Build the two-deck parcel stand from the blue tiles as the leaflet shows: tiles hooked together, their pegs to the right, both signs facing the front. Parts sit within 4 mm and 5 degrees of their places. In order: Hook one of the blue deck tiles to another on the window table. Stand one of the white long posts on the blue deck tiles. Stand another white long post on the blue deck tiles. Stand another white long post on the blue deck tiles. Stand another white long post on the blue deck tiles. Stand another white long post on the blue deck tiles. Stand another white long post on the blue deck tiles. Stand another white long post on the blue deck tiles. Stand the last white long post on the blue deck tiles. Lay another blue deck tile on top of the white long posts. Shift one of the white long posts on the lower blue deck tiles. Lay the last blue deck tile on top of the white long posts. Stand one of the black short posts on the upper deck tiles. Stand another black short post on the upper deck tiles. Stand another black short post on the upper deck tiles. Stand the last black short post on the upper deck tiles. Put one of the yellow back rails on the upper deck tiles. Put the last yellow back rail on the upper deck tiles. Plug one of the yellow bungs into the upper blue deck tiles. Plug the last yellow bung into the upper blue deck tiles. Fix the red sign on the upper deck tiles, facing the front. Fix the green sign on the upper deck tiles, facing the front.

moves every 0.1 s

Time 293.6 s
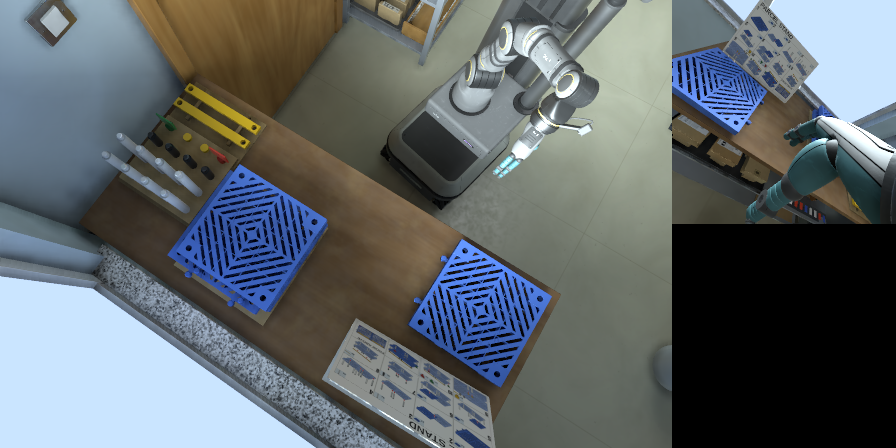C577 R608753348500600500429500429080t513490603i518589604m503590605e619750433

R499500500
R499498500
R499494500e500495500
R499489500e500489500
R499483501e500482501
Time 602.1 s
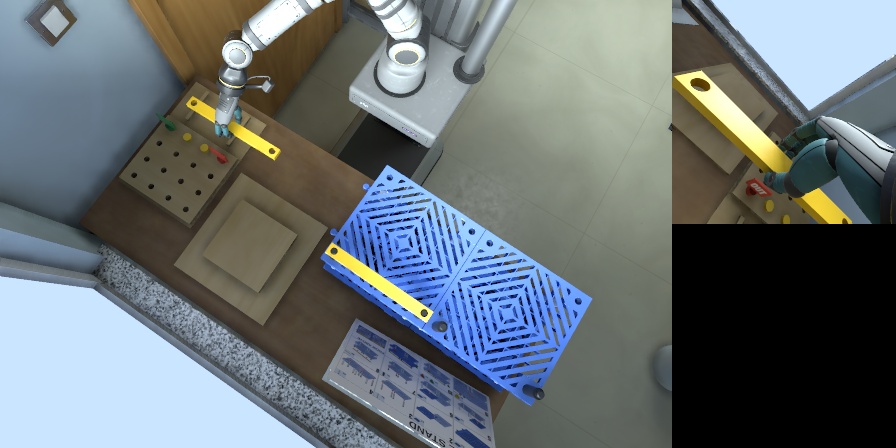C577 R436755370500600500445500417022t513522604i518557605m503558605e514683424

R538462463
R539464462
R540466461
R541470460500500500500
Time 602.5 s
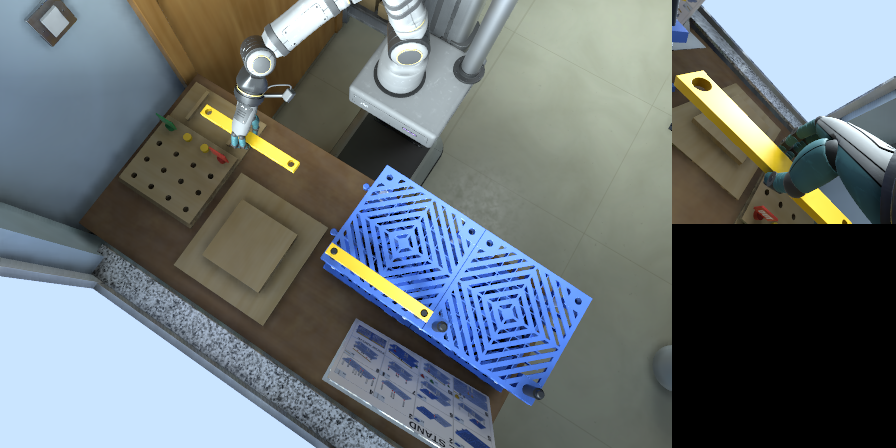C577 R450743357500600500445500417022t513522604i518557605m503557605e526678420

R541476459t502519494
R540482460
R535487466
R527490474i499488497m500494498
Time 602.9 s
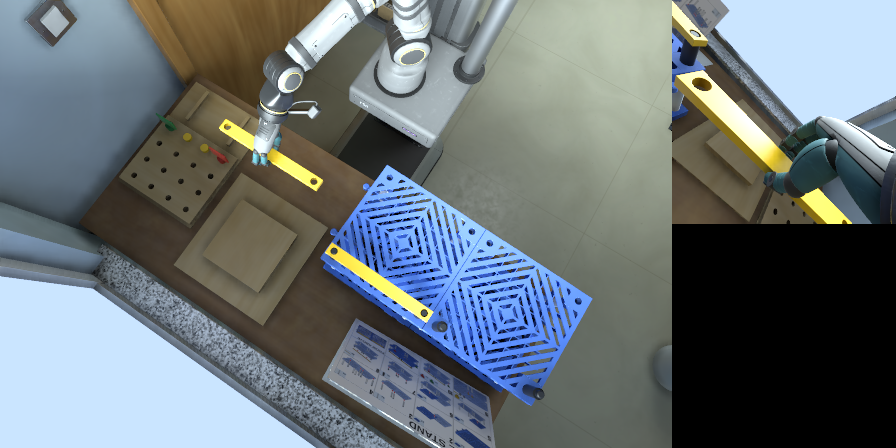C577 R464737345499600500445500417022t513522604i518557605m503557605e534676418

R515494485
hold
Rt502518494
Rt501518495
Rt501517495i500489497
hold
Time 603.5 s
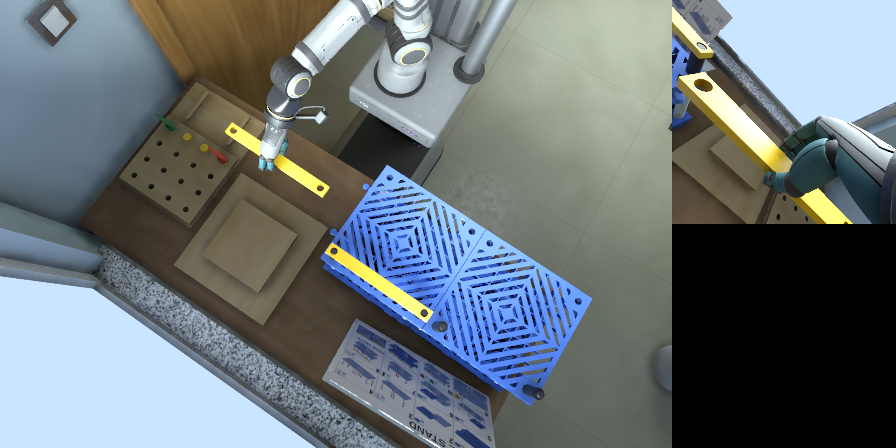C577 R466736342500600500445500417023t513522604i517557605m503557605e535676418

hold
Rt501516495m501495498
R499501500
hold
Rt501518495m500494498
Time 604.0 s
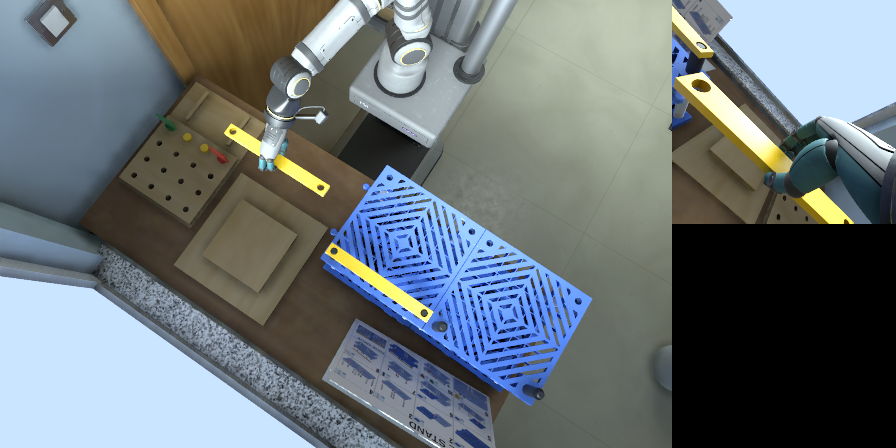C577 R466736342500600500445500417023t513522604i518557605m504558605e535676418

Rt502519494i500487496
Rm500493498
hold
B500503500
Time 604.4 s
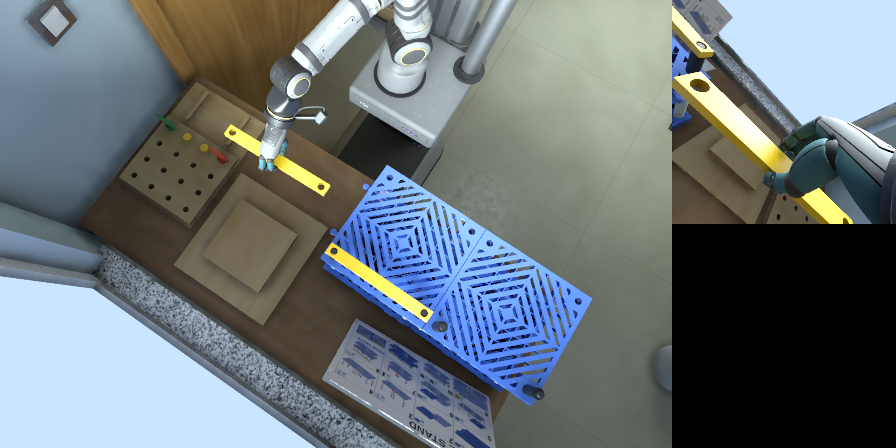C577 R466736342500600500445500417022t512522604i518557605m504558605e535676418

B501511500
B502524500
B504537500
B505549500
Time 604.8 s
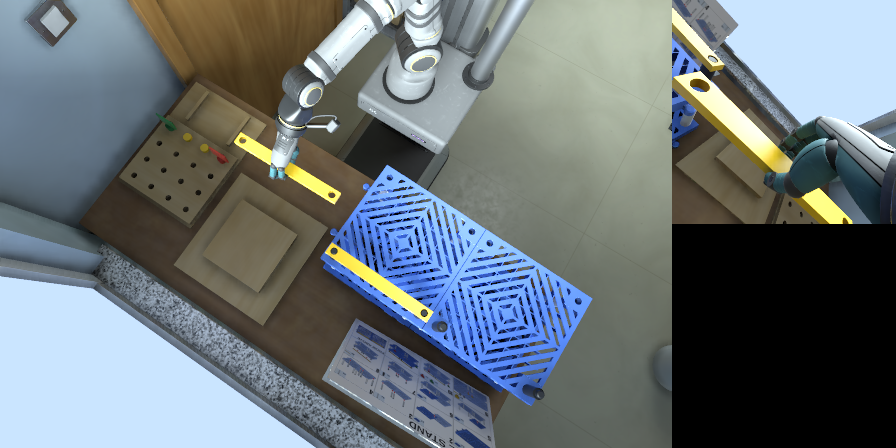C577 R474736336500600500445499417022t512522604i518557605m504558605e542676413

B506558500
B506565500
B506568500
B506568500
